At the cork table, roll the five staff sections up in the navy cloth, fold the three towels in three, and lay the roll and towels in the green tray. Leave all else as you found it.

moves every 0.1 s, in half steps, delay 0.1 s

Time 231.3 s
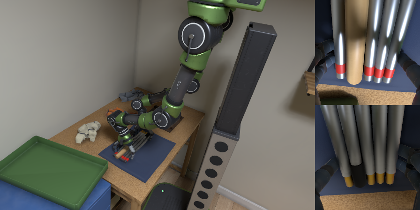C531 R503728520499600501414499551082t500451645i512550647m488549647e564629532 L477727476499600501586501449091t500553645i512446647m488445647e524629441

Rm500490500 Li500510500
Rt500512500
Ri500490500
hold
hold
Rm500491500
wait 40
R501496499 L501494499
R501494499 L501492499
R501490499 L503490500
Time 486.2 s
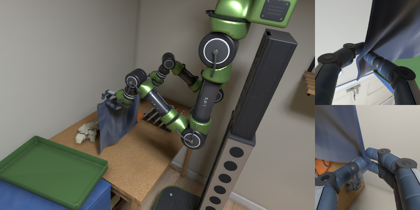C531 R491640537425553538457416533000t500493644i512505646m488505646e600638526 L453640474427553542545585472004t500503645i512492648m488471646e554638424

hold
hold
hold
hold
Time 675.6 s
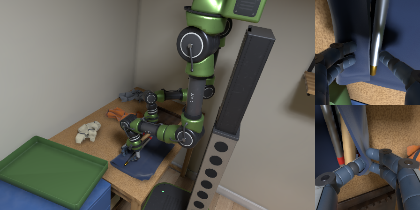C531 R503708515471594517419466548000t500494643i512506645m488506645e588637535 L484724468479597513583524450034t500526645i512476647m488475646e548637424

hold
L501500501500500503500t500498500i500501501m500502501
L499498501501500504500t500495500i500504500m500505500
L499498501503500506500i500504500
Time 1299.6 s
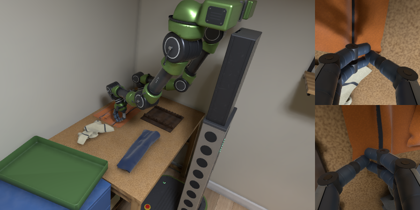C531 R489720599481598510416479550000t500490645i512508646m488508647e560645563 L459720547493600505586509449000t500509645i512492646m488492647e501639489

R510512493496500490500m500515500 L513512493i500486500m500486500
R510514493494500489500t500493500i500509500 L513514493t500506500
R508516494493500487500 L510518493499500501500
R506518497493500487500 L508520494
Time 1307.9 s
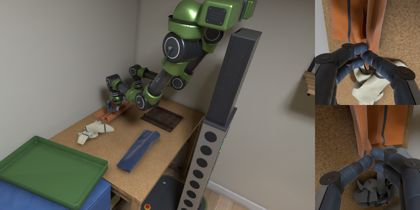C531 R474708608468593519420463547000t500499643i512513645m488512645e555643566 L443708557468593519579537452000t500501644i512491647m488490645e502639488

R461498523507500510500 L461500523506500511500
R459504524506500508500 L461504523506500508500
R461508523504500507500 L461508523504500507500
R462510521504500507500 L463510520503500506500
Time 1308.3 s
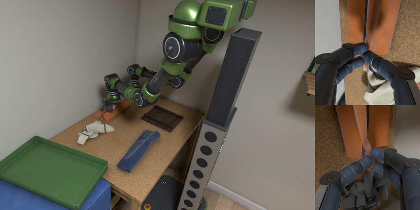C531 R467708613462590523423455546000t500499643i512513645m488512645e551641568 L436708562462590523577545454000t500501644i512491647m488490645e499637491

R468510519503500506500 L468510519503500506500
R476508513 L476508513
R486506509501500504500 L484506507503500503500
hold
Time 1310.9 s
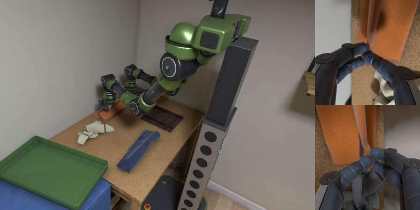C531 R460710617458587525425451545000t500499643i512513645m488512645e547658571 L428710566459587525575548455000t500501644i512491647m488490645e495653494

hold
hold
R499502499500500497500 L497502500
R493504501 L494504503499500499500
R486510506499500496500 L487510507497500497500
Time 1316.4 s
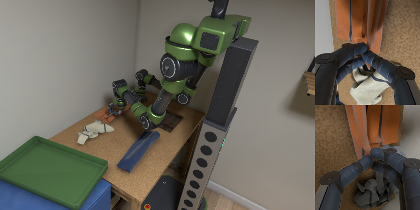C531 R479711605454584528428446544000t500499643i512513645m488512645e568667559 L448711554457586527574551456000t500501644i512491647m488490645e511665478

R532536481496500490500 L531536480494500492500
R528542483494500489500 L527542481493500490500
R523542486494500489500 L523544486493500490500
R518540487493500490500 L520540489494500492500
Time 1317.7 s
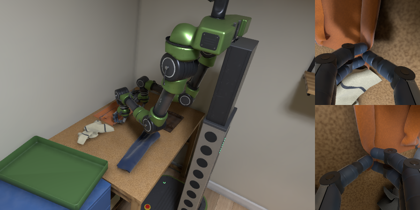C531 R487724600464591522423458547000t500499643i512513645m488512645e571668557 L456724549465591521578541453000t500501644i512491647m488490645e514666476

R489480506503500506500 L489482506500500503500
R484474510504500507500 L483474509501500504500
R477470514504500507500 L477468514503500506500
R473468516504500507500 L473468516504500504500
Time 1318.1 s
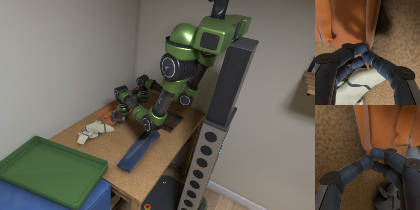C531 R485721602461589524424454546000t500499643i512513645m488512645e570668558 L454721550463590522577543453000t500501644i512491647m488490645e513665477

R468472519 L468472519
R465478521501500504500 L463478520
R461482523 L461482523
R459486524 L459486524499500499500
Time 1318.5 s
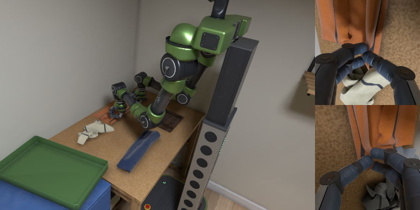C531 R479717605459588525425452545000t500499643i512513645m488512645e567667560 L448717553462590523577544454000t500501644i512491647m488490645e510664480

R458488526499500499500 L458486526497500497500
R458490526 L458488526496500496500
R458492526497500494500 L458492526497500494500
R456496524497500492500 L458498526
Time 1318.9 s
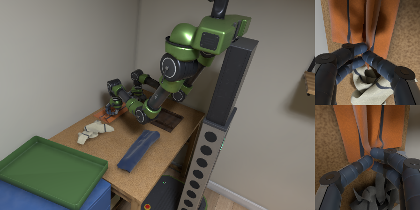C531 R472715610459588524425453546000t500499643i512513645m488512645e559664564 L441715558464591521578542453000t500501644i512491647m488490645e504660487

R456502524494500489500 L458502526499500496500
R456508524493500487500 L456508524497500497500
R459512524493500487500 L458512523496500496500
R459516524494500489500 L461516523497500494500
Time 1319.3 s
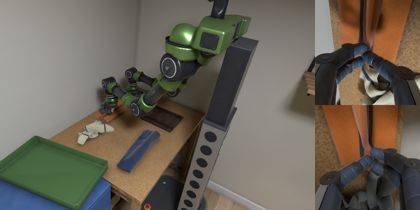C531 R464716614465591521422460547000t500499643i512513645m488512645e548659570 L433716563466592520579539452000t500501644i512491647m488490645e496655494

R463518523 L461518523
R465520521497500494500 L465520521499500496500
R469520517 L468520519
R473520516 L473520516499500499500
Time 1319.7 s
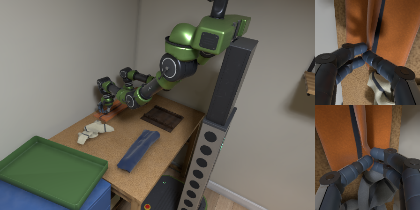C531 R457720618470594519420465548000t500499643i512513645m488512645e538652575 L427720567469593518580536452000t500501644i512491647m488490645e488647501

R482518510499500499500 L482516510499500499500
R489512506 L490512504
hold
L499500499
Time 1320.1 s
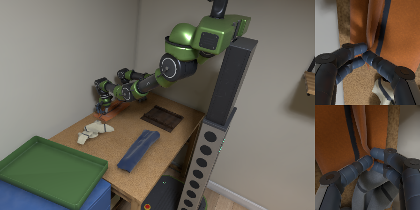C531 R454723620471594518420466549000t500499643i512513645m488512645e531646579 L423723569470594518580535452000t500501644i512491647m488490645e482639506

R501498499
hold
hold
hold
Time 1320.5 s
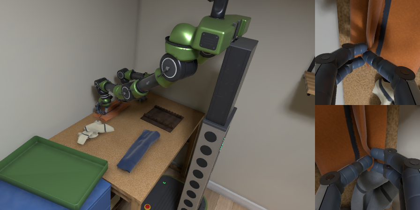C531 R454723620471594518420466549000t500499643i512513645m488512645e531646579 L423723569470594518580535452000t500501644i512491647m488490645e482638507

R500500500503500503500 L499500499503500503500
R496502501506500508500 L496502501506500508500
R490506504510500516500 L490506504510500516500
R486510509513500521500 L487510507513500521500
R486510509513500521500 L487510507513500521500
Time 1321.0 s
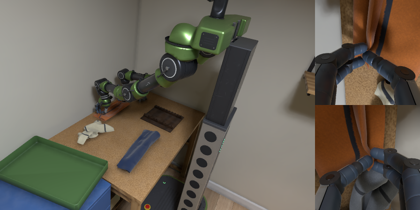C531 R453724621467592520421462548000t500499643i512513645m488512645e532647578 L422724570466592520579539453000t500501644i512491647m488490645e483640506

R489508506511500517500 L490508504510500516500
L494502503506500511500
R497500500503500506500
hold
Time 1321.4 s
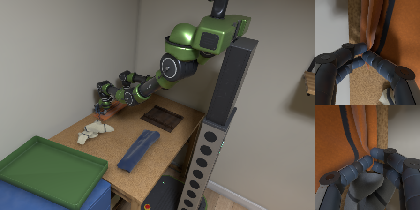C531 R450726623458587526425451545000t500499643i512513645m488512645e536650576 L419725571457587526574550455000t500501644i512491647m488490645e486644503

hold
hold
R499496501501500501500 L497496500501500501500t500482489i500519491m500515494
R493496504503500506500t500509494i500491496m500490496 L492496503504500504500t500490493i500512494m500509496
R489494506504500507500t500493500i500500499m500500499 L489494506504500507500t500507499i500499498m500499499
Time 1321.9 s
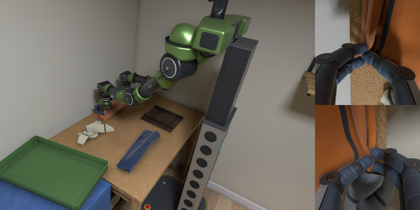C531 R450726623457586526426450545000t500499643i512513645m488512645e536650576 L419725572456586526574551455000t500501644i512491647m488490645e487645503

R487496507506500508500t500481502i500507501m500507501 L489494506506500508500t500518502i500490500m500491501
R489494506506500508500t500480503i500508502m500509502 L489494506506500508500t500520503i500488501m500489502
R489494506506500508500t500485502m500508502 L489494506506500508500t500515502
R489494506506500508500t500494501 L489496506506500508500t500506501m500496501
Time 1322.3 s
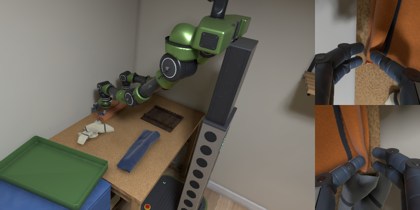C531 R447725624454584529428445543015t500484645i512517646m488516646e536651576 L417725573452583528571555457015t500516645i512484646m488484646e487645503

R489494506506500508500t500499500i500501500 L489496506506500508500t500501500i500499500
R489496506504500507500 L489496506504500507500
R489496506504500507500 L489494506504500507500
R493496504503500506500 L492494503503500506500
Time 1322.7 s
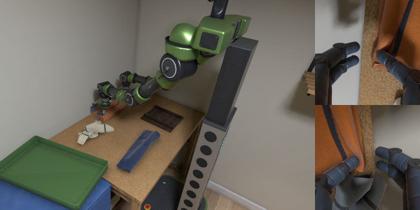C531 R445724626450581531431441542024t500478646i512520647m488520647e536651576 L414724574449580531569560459025t500522646i512480647m488480647e487645502

L497496500
hold
hold
hold
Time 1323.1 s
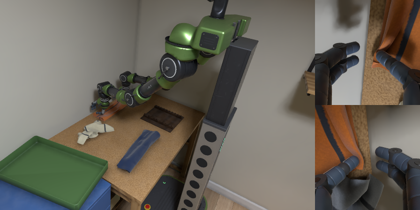C531 R444724626448579532432439541024t500478646i512520647m488520647e536651576 L413724575447578532567562460025t500522646i512480647m488480647e487645502

hold
R501490499t500492500i500508500m500508500 L503492497t500508500i500491500m500492500
R501482499t500487500i500513500m500513500 L503482497t500512500i500487500m500487500
R504466496t500489500 L506466497
R508452494 L508450494
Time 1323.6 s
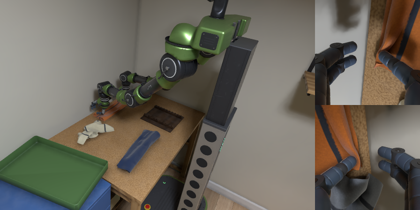C531 R444723627448579532433439541042t500470646i512529647m488529647e537651576 L413722575447578532567562460042t500530646i512471647m488471647e488646501

R514440489501500501500 L516440490501500501500
R520434486503500506500 L523434486503500506500
R531434480504500507500 L531436480504500507500
R538436476504500507500 L539438474504500507500
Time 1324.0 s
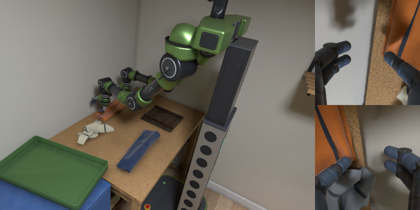C531 R446714625447578533433438541049t500466646i512533647m488533647e540654574 L415714574446578532567563460049t500534646i512467647m488467647e491650498

R545444471504500507500 L545444471503500506500
R545454471 L545454471503500506500
R538468476503500503500 L537466477
R527478484503500503500 L528480483501500504500
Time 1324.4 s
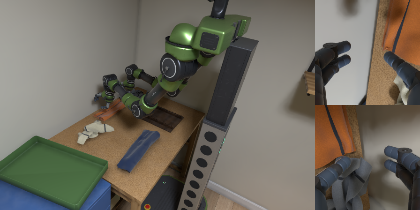C531 R453704621444575534436434539050t500466646i512533647m488533647e549660569 L422704570443575534564566461050t500534646i512467647m488467647e498657492

R514488491 L516490490
hold
R503498497
L501498499
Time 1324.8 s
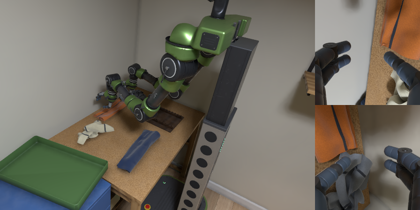C531 R456702619443574535436433538050t500466646i512533647m488533647e553662567 L425701568442574535563567462050t500534646i512467647m488467647e501659489

hold
hold
R500502500497500497500t500505500i500495500m500494500 L501502499500500497500t500495500i500505500m500505500
R499508501497500494500 L497508500497500494500
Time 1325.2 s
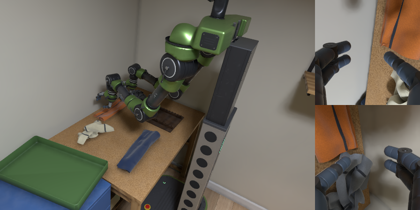C531 R456702619443575535436433539048t500467646i512532647m488532647e553662567 L425702568442574535563567462048t500533646i512468647m488468647e501659489

R494520503493500487500t500505500i500495500m500494500 L493520501493500487500t500495500i500505500m500505500
R492530503490500482500t500505500i500495500m500494500 L490530504489500483500t500494500i500505500m500505500
R487540507486500477500t500505500i500495500 L486540506486500477500i500505500m500505500
R486546509483500475500t500504499i500497499m500497499 L486546506484500473500t500497499i500503499m500503499
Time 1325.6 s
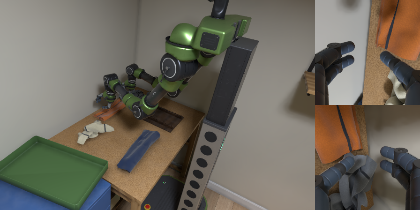C531 R455706619449580532431440541036t500473646i512526647m488525647e549660569 L424706568448579531568561459036t500527646i512474647m488473647e498657492

R487546507483500475500t500511497i500492498m500491498 L486544506484500473500t500490497i500508498m500508498
R489540506484500476500t500501500i500498500m500499500 L487540504486500475500t500496499i500502499m500502499
R493528501490500482500i500500501 L492528503489500480500t500493498i500505499m500505499
R496516501493500487500 L496518499493500487500t500505501i500498501m500498501
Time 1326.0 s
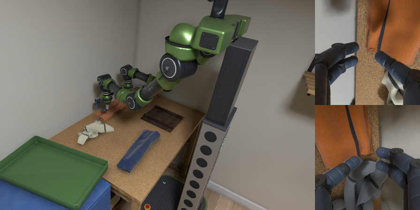C531 R453714621462589523424455546025t500479645i512521646m488520646e539653575 L422714569461589523576546454024t500520644i512479645m488479645e490648499

hold
R501500499 Lt500505502
L501498499
hold
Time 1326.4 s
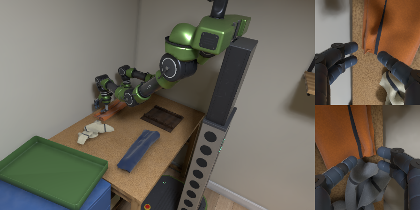C531 R452716621465591521422459547029t500476645i512523647m488522647e535649577 L421716569464591521578542453029t500524645i512478646m488477646e486644502

hold
hold
hold
hold
R500504500 L501502499
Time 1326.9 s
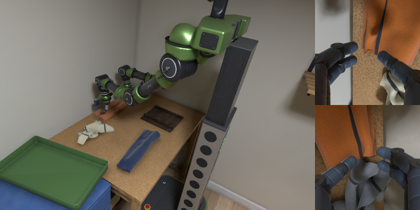C531 R452716621465591521422459547029t500476645i512523647m488522647e535649577 L421716569464591521578542453030t500524646i512477646m488477646e486644503

R497510500 L500510500
R493520504501500501500 L496522504501500501500
R489530506503500503500 L496532507
R487536507 L494538509503500503500
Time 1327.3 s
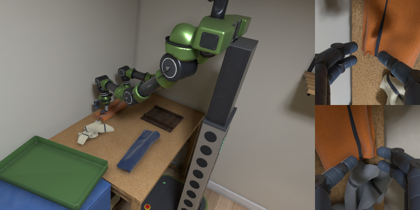C531 R451718622465591522422459547029t500476645i512523647m488522647e534648577 L421718570464591522578542453030t500524646i512477646m488477646e485643503

R487538507501500504500 L494536509501500504500
R490530504501500504500 L494528506501500504500
R494520503 L497518503
L499508501501500501500
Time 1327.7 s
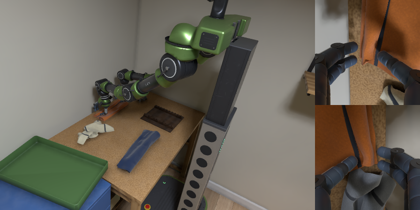C531 R449725623463590523423457547029t500476645i512523647m488522647e531646579 L419724572462590522577544453030t500524646i512477646m488477646e483639506

R501502499
hold
L503498497
hold
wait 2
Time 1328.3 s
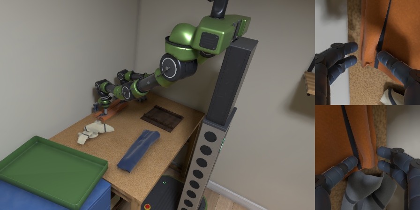C531 R449726623463590523423456547029t500476645i512523647m488522647e530645579 L419725572462590523577544453030t500524646i512477646m488477646e482638507

L503496497
hold
hold
L503496497
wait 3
R501500499t500505500i500495500m500495500 Lt500495500i500504500m500504500
L503500497
R501500499t500505500i500495500m500494500 Lt500494500i500504500m500504500
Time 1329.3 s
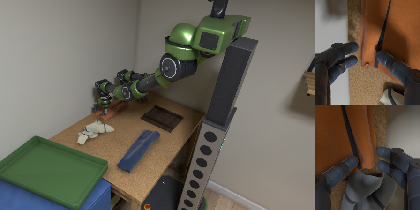C531 R449726623463590523423456547025t500478645i512521647m488520647e530645579 L419725572462590523577544454026t500522646i512479646m488479646e482638507

R501500499t500505500i500495500m500494500 L501500499t500494500i500504500m500504500
R501502499t500505500i500495500m500494500 L501500499t500494500i500504500m500504500
Rt500505500i500495500m500494500 L500500497t500494500i500504500m500504500
R501502499t500505500i500494500m500494500 L501502496t500494500i500504500m500504500
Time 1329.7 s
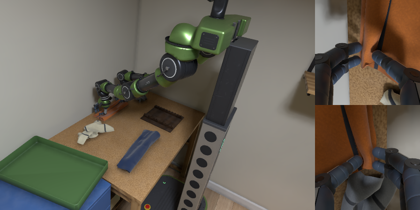C531 R448726623463590523423456547011t500485645i512514647m488513647e530644580 L419726572462590523577544454012t500514646i512484646m488484646e482638508

Rt500505500i500494500m500494500 Lt500494500i500504500m500504500
R501500499t500505500i500494500m500494500 L503502497t500494500i500504500m500504500
R503500497t500505500i500494500m500494500 Lt500495500i500505500m500504500
R503500497t500505500i500494499m500494499 Li500505500m500504500
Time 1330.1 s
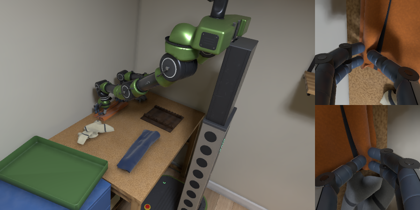C531 R448727624463590523423456547000t500490646i512508647m488507647e529644580 L419726572462590523577544454002t500507646i512488646m488488646e481637508

Rt500505500i500494499m500493499 Lt500494500i500505500m500505500
Rt500505500i500494500 Li500505500m500505500
Rt500502500i500499500m500496499 Li500505500m500505500
Rt500511495i500492497m500489495 Lt500498499i500506500m500505500
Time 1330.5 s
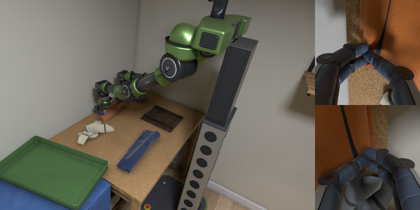C531 R448727623463590523423456547000t500493647i512503647m488506649e529644580 L419727572462590523577544454000t500503646i512493647m488492647e481637508

Rt500520489i500485492m500481491 Li500507500m500506500
Rt500525485i500481490m500477488 Li500504499m500504499
Lt500489494i500509495m500508496
Lt500480489i500515491m500514492
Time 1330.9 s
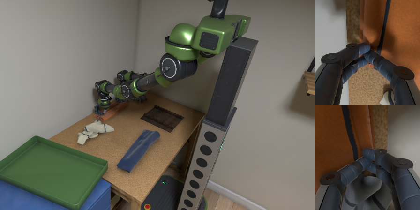C531 R448727623463590523423456547000t500499644i512501646m488502647e529644580 L419727572462590523577544454000t500504647i512495648m488495648e481637508

Rt500519488 Lt500475485i500520489m500519490
hold
Lt500479486i500518490m500517491
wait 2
R504494499 L504492496t500480487
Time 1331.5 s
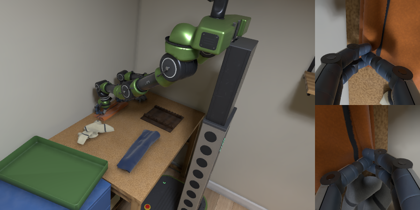C531 R448727623463590523423456547000t500499644i512501646m488502647e529644580 L419727572462590523577544454000t500499644i512498646m488497646e481637508

R507488496 L506486494
R510478493 L511476491
R513466490 L516466490
R516460490 L517462489
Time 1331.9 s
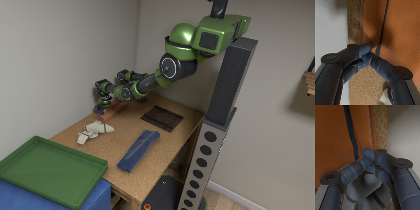C531 R449725623463590523423456547000t500499644i512501646m488501647e531646579 L420724572462590523577544454000t500499644i512498646m488497646e483639507

R516460490 L516462490
R513470493 L511470491t500506501i500498500m500499500
R507480496 L508480494t500507501m500498500
R504490496 L504488496i500498501
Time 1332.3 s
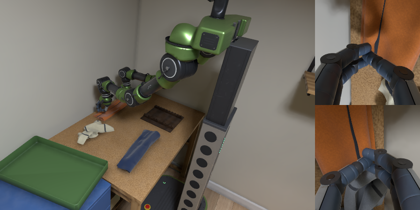C531 R452719622463590523423456547000t500499644i512501646m488501647e535649577 L422719570462590523577544454000t500503645i512497646m488496646e487645503

Rt500496502i500503501m500503500 Lt500500499i500501500m500501500
Lt500499499
Ri500502500 Li500501499m500501500
hold
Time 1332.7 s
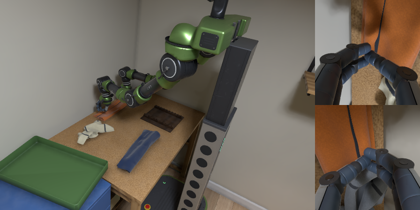C531 R452718621463590523423456547000t500497645i512504647m488504647e535650577 L422718570462590523577544454000t500504644i512497646m488497646e487645502

Rt500499500m500499499
Ri500499499
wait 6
Ri500500499
Rt500499500i500501500
Ri500500501m500499499
Rt500499500i500499500
Rt500500499m500498499
Rt500500499
hold
R503498497 L503498497
R504498493 L504498493 B502499500
R507498487 L508498489 B505497500
R510498482 L510500482 B508496500
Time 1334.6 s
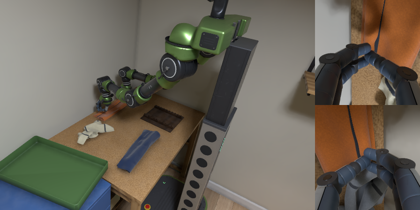C531 R452718621463590523423456547000t500496643i512503646m488503646e535650577 L422718570462590523577544454000t500504644i512496646m488497646e487646502

R513500479 L513500479 B510495499
R514500474 L515500473 B511493499
R518498470 L517498469 B512492499
R520496469 L520498466 B513493500
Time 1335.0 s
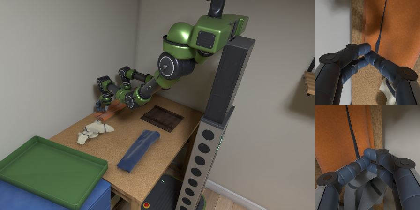C531 R451718622463590523423456547000t500496643i512503646m488503646e536653579 L422718571462590523577544453000t500504644i512496646m488497646e488651503

R521498467 L518496467 B513493500
R515498467m500499500 L517500466 B512493500
R513500470500498500500 L514498472 B510494499
R513498476 L514498477 B508496499
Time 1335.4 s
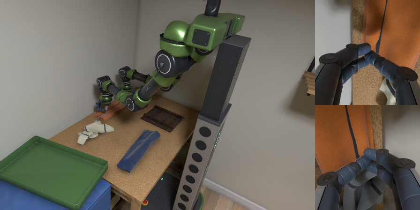C531 R451718622463590523423456547000t500496643i512503646m488503646e537656581 L422718571462590523577544453000t500504644i512496646m488497646e489655503

R510498482 L513498482 B506497500
R507496487i500501500 L508498486 B504498500
Rm500500499
hold
